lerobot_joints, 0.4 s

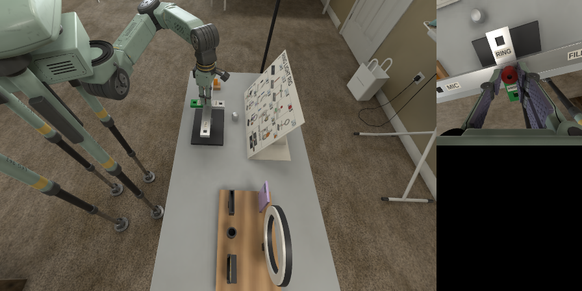R joints -54 99 72 131 72 97 -39, 558 -76 909, 0 0 -100, -65 -76 0, 26. Torso joints 615. Base. Camera 364 -641 1475, 22 50 -84, 92 -38 2
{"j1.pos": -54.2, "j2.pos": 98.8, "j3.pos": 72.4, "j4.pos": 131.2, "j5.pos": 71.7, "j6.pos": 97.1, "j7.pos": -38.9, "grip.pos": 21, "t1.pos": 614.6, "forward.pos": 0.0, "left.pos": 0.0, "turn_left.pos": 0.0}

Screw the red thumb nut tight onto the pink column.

{"j1.pos": -53.8, "j2.pos": 98.0, "j3.pos": 72.2, "j4.pos": 131.2, "j5.pos": 72.2, "j6.pos": 97.8, "j7.pos": 13.2, "grip.pos": 0, "t1.pos": 614.3, "forward.pos": 0.0, "left.pos": 0.0, "turn_left.pos": 0.0}
